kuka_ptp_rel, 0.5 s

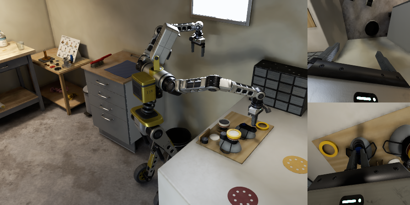R joints -31 119 -5 63 -47 71 48, 381 -622 120, 0 0 -100, -97 -24 0, 11. L joints 143 7 -122 64 -34 97 -134, 444 47 372, 0 0 -100, 0 100 0, 110. Torso joints 402. Base. Camera -898 -1608 1160, 43 75 -50, 86 -51 -4

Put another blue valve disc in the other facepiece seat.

R: PTP_REL {A1 -1.06, A2 -0.27, A3 0.33, A4 0.25, A5 0.03, A6 -0.98, A7 0.16}
R: GRIP(9.0)
L: PTP_REL {A1 -0.04, A2 -0.08, A3 0.00, A4 -0.11, A5 0.00, A6 0.04, A7 -0.01}
